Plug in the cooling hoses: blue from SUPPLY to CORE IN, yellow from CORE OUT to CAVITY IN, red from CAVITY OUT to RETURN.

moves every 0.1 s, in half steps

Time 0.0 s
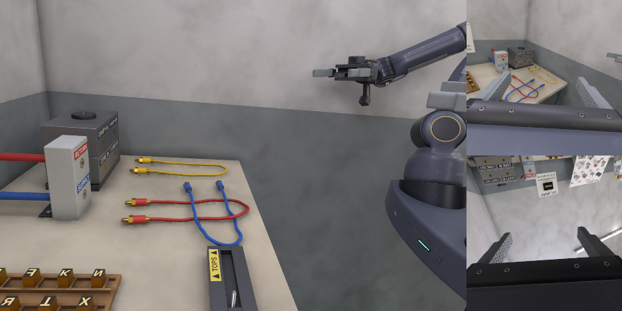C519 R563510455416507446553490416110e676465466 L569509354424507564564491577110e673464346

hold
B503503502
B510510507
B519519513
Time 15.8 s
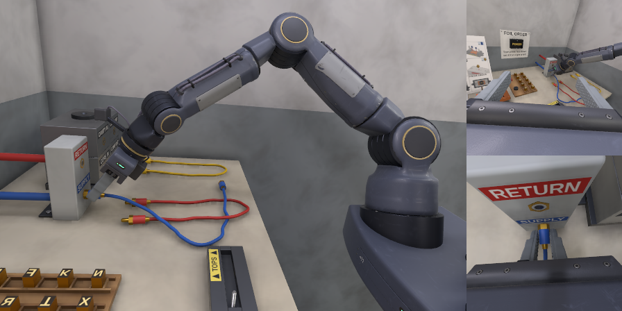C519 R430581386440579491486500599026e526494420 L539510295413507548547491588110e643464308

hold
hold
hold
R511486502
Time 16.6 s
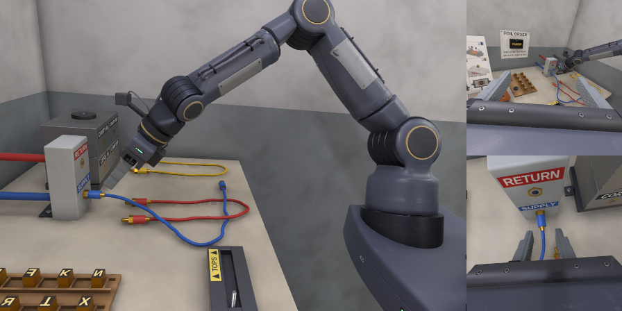C519 R441572389439579497496501600036e534484419 L539510295413507548547491588110e643464308

R547486520499536498500
R541492519502536499497
R541494519502538499500
R543494518500538500500
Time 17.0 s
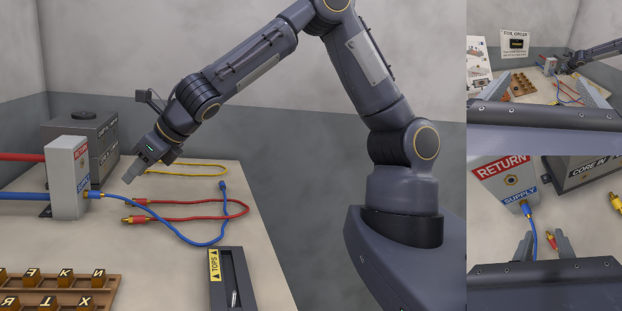C519 R449571392441580513523500597036e540477411 L539510295413507548547491588110e643464308

R543494518500538500500
R544494520500538500500
R543494521499538498500e512490489
R544494520499536498500
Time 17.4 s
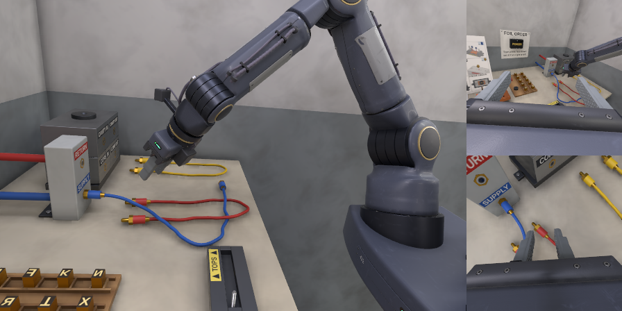C519 R458570396448580528549501587033e544473406 L539510295413507548547491588110e643464308

R544496520499536498500
R543496518500536500500
R546496518500536500500
R549496523499536498500
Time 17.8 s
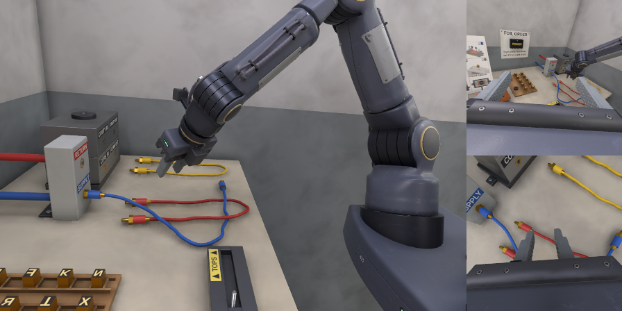C519 R468569400457581541570501572033e546472404 L539510295413507548547491588110e642464308

R553496528499538498500
R555496531499538498500
R560498538502536499500
R563502541500536500500
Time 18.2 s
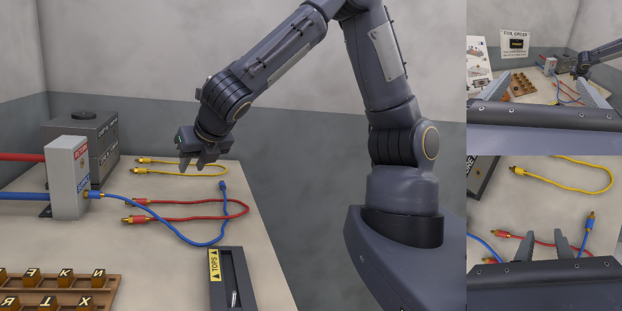C519 R479569407470581550586501551033e549469403 L539510295413507548547491588110e642464308

R565508544499536498500
R565516544499536498500
R564526542499536498500
R557530537500534500500
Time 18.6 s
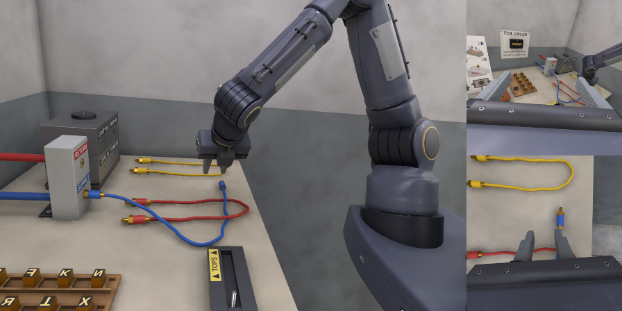C519 R493573416484582555597501526033e551468405 L539510295413507548547491588110e642464308

R546526528502528499500
R534518519500520497500
R517508510
hold
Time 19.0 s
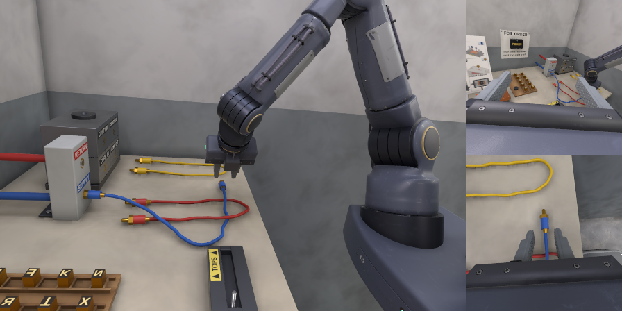C519 R498577419492582557599499515033e550469404 L539510295413507548547491588110e643464308

hold
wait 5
R500514510
R498530521
R499538528
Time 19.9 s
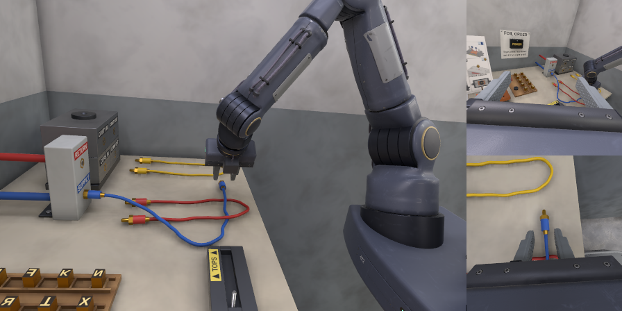C519 R498580421492582557599499515033e548470404 L539510295413507548547491588110e643464308

R499538528500500503500
R500536527e478516507
R499532523
R501520514
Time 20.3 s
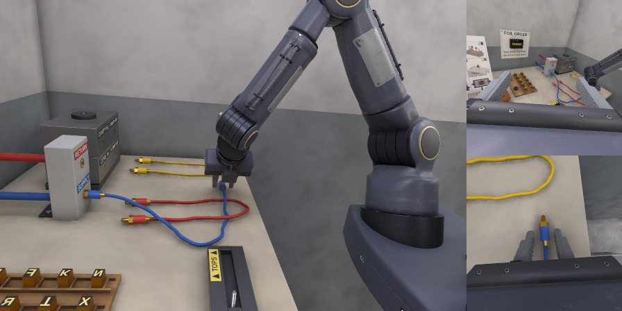C519 R497588427491582557599500515033e543474405 L539510295413507548547491588110e643464308

hold
hold
R502498499500500500467
hold
hold
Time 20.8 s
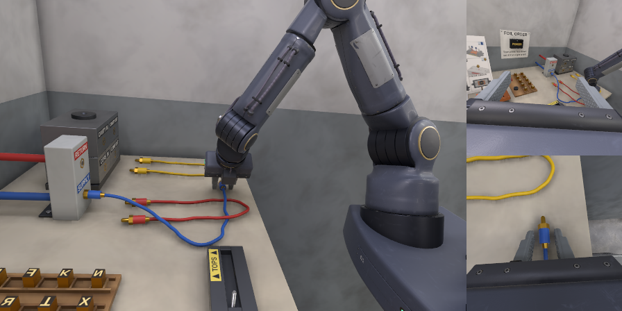C519 R497589427491582557599500515033e542474405 L539510295413507548547491588110e642464308

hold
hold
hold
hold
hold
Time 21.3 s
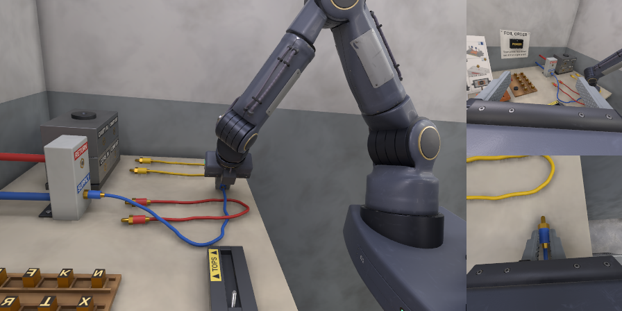C519 R497589427491582557599500515016e542474405 L539510295413507548547491588110e642464308

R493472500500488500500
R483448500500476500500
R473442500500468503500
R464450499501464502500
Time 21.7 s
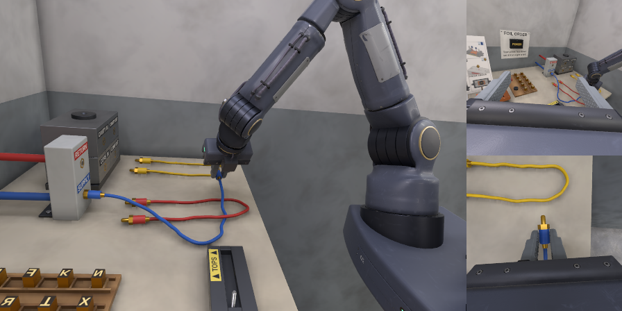C519 R493579427480582554595501532018e549470408 L539510295413507548547491588110e643464308

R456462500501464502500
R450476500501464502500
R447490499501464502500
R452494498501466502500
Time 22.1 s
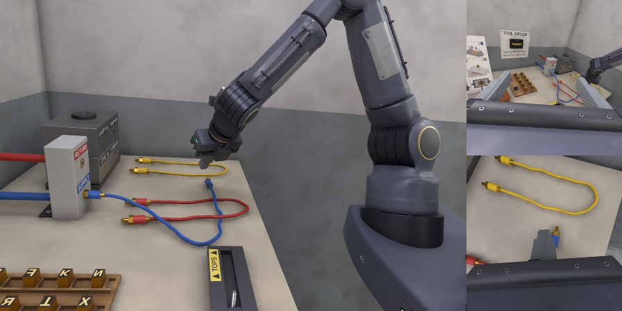C519 R482575427466581548583501556000e552468412 L539510295413507548547491588110e642464308

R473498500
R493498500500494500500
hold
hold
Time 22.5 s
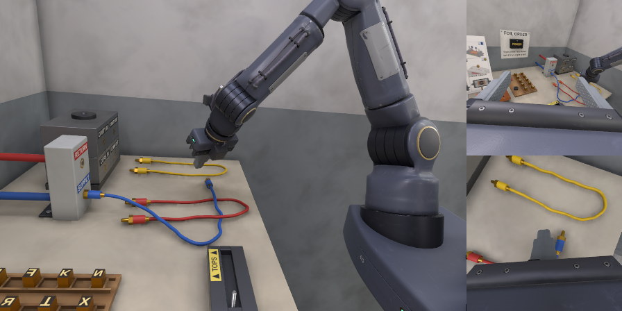C519 R480575427464581546580501560000e551469413 L539510295413507548547491588110e642464308

R511500494500510500510
R522502489500518500517
R528504484499526498500
R533504483499530498523
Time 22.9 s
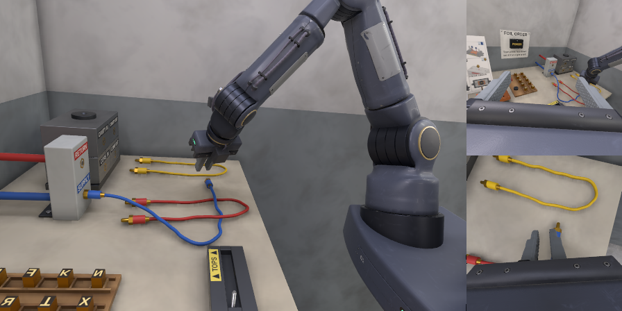C519 R484576425471581551588501548024e550469410 L539510295413507548547491588110e643464308

R533504481499530498500
R533504481499528498505
R528502484500524500500
R520502487502520499500
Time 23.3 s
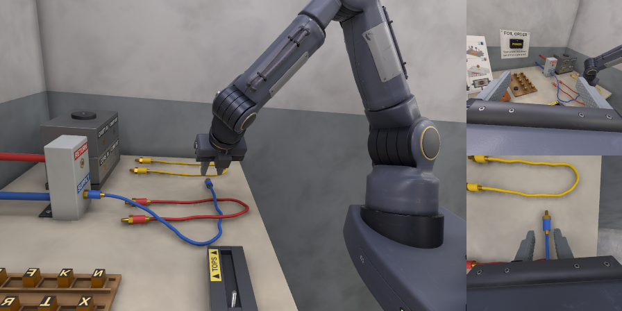C519 R490576421482582555595501531031e549470407 L539510295413507548547491588110e643464308

R511502494
R504500499
hold
hold
hold
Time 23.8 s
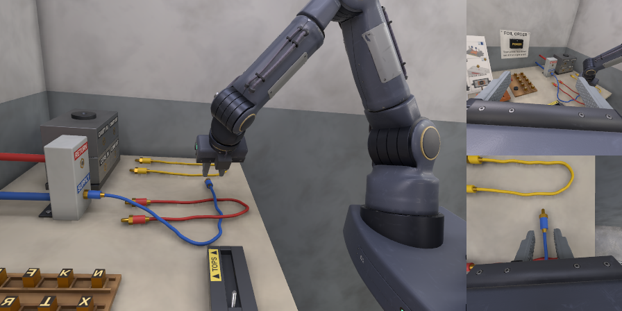C519 R490577420484582556596500528031e548470405 L539510295413507548547491588110e642464308

hold
R498514511498500501500
R495530521
R495538526500502500500
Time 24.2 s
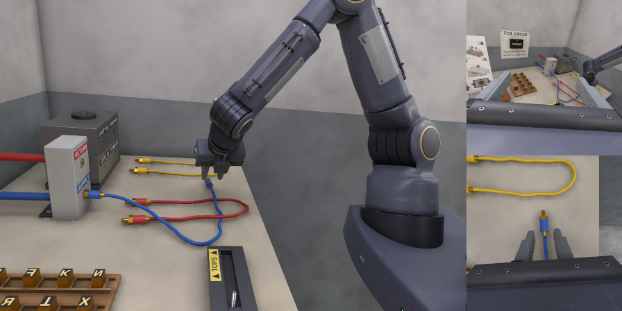C519 R490581423484582555596500528031e546471405 L539510295413507548547491588110e642464308

R493536525
R493534525
R494530522498500501500
R498518514
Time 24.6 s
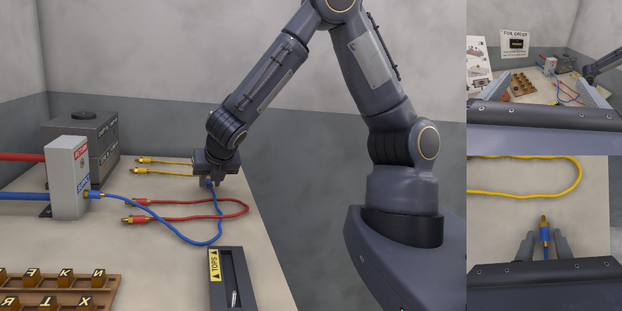C519 R488588428484582555596500527031e541475405 L539510295413507548547491588110e643464308

hold
hold
R502498499500500500469
hold
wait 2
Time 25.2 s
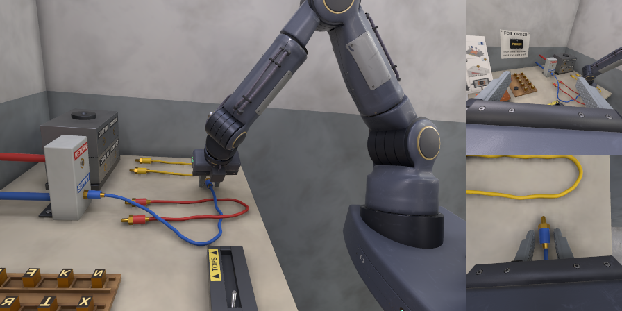C519 R488588428484582555596500527031e540476405 L539510295413507548547491588110e642464308

hold
hold
hold
hold
R494474499500488500500
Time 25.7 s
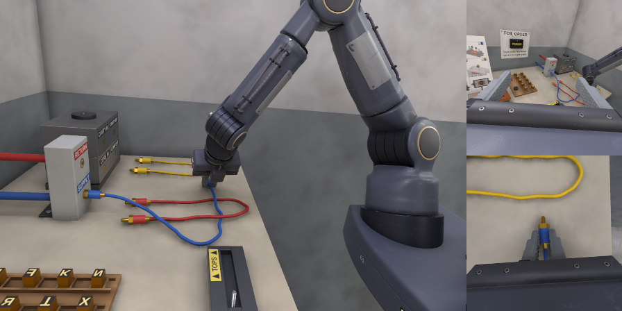C519 R488588428484582555596500527016e540476405 L539510295413507548547491588110e642464308

R484448499501476502500
R476440498500468503500
R469450498501464502500
R460464500501464502500
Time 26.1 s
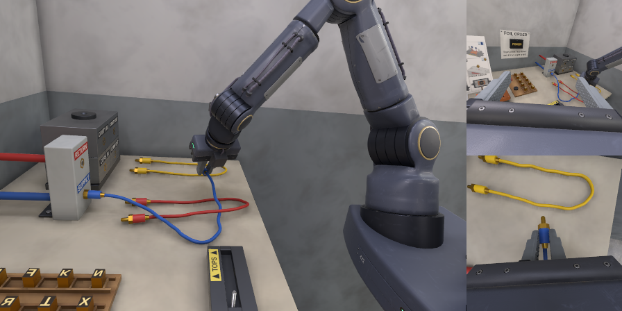C519 R483578428472582551588501547016e548470410 L539510295413507548547491588110e642464308

R452476498501462502500
R449486498501462502500
R448494496501462502500
R448498496501464504500
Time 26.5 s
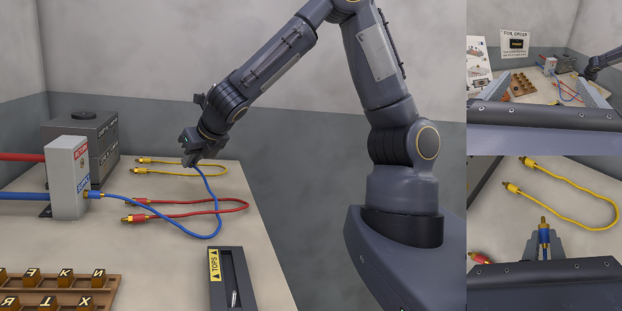C519 R472575427459581542572501569016e549470413 L539510295413507548547491588110e642464308

R446498495501464504500
R446498495501462502500
R445498496501462502500
R448498496501462502500
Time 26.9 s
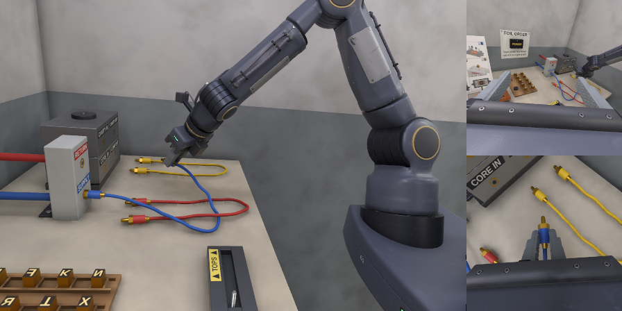C519 R460575427448580530551501586016e546473417 L539510295413507548547491588110e642464308

R449498495501462502500
R451498494500462503500
R448498494500462503500
R449498495501462502500
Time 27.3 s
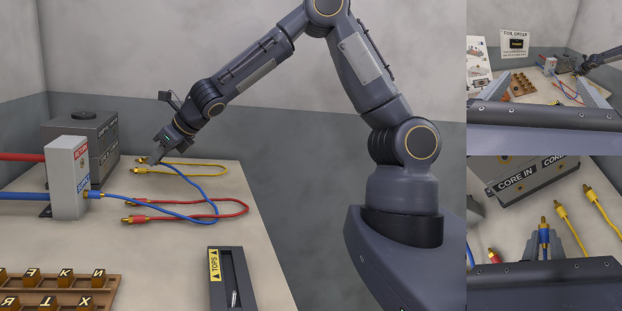C519 R449575425440579514526502597016e543478425 L539510295413507548547491588110e642464308

R451502494501462502500
R454508494501462502500
R455514493501462502500
R465522496501468502500
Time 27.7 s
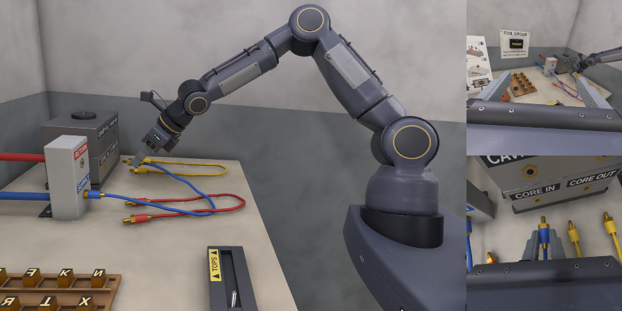C519 R438577424438579498499501600016e539488439 L539510295413507548547491588110e642464308

R475528496500474503500
R489520496
R499506498501494502500
R502496499
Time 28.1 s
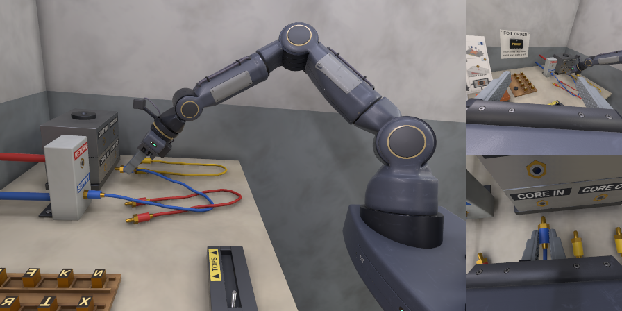C519 R434581424438578491487501599016e537495445 L539510295413507548547491588110e643464308

hold
R499498498
R483496497
R469496495
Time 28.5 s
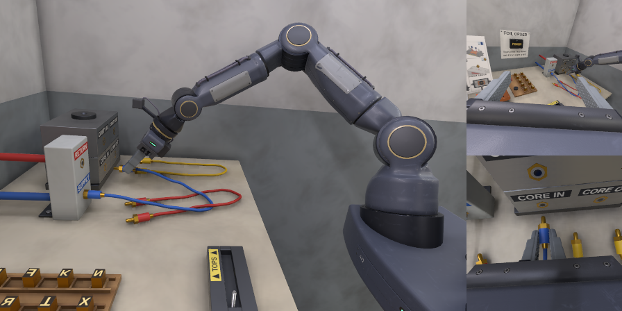C519 R433581424438578491487500599016e536496445 L539510295413507548547491588110e643464308

R466498495
R471496494
R474496495
R472496496
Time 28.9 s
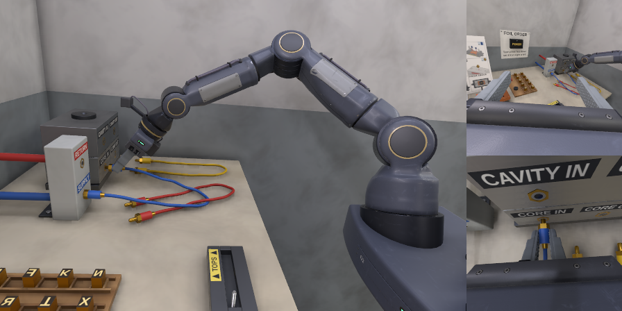C519 R427581423438578491487500599016e532501444 L539509295413507548547491588110e643464308

R466498495
R462498493501500504500
R464498495
hold
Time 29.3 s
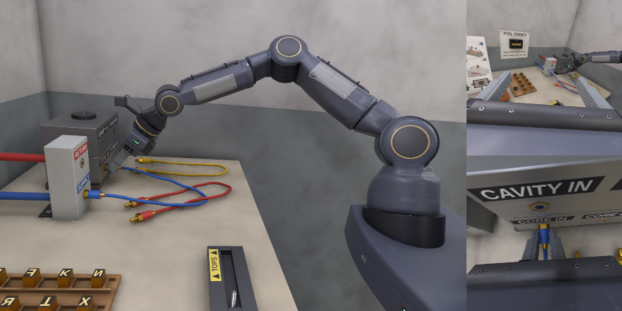C519 R425581423440580492486500599016e530504443 L540509295413507548548491588110e643464308

hold
R482498499
R492498499
R502498499e510494510
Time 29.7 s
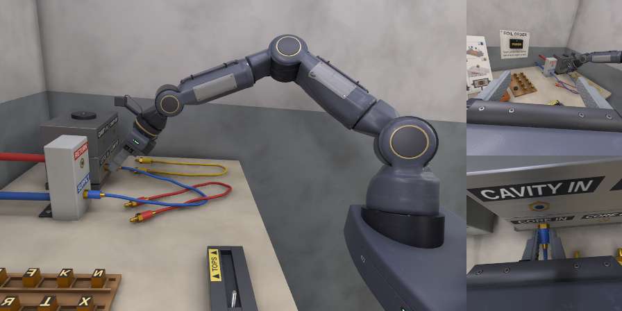C519 R425581423440579492486500599016e530503443 L539509295413507548547491588110e642464308

R507498500e510494510
R509498498e506494505
Re504494502
hold
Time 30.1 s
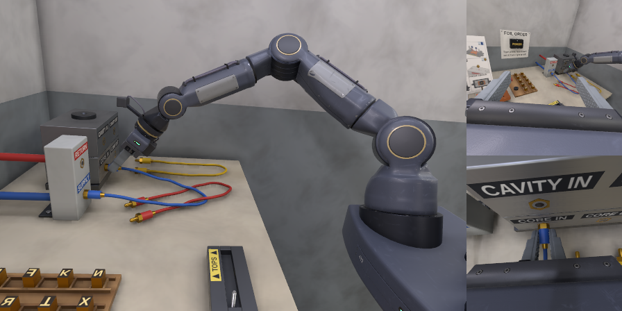C519 R425581423437578492487500599016e531502444 L539510295413507548547491588110e642464308

hold
R504496499
hold
hold
hold
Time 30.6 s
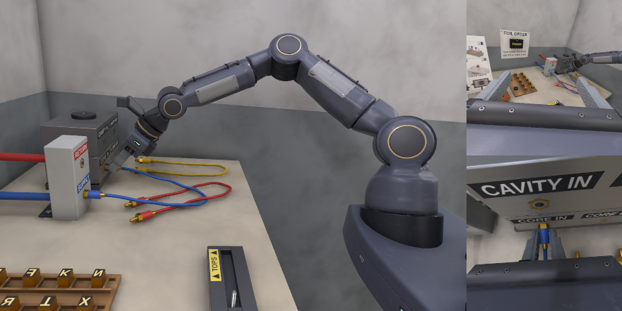C519 R425581423437578492487500599016e531502444 L539510295413507548547491588110e643464308

R506496501500500500520
hold
hold
hold
hold
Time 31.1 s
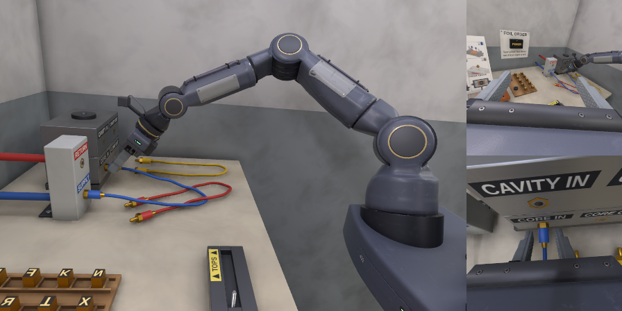C519 R425580424437578492487500599036e531502444 L539509295413507548547491588110e643463308

R502500499
R502498499
R521478502
R546454511
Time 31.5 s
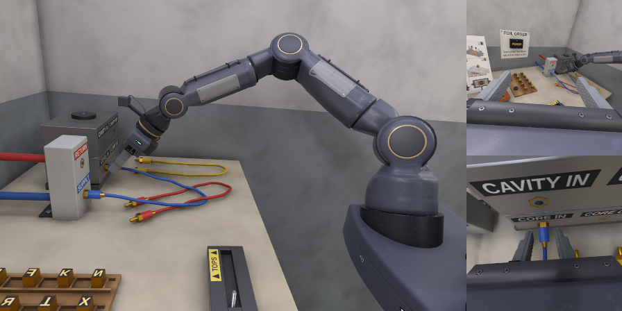C519 R427579423438578492486500599036e533500445 L539510295413507548547491588110e642463308

R554456540
R548476569499500498497
R539496590
R535506598
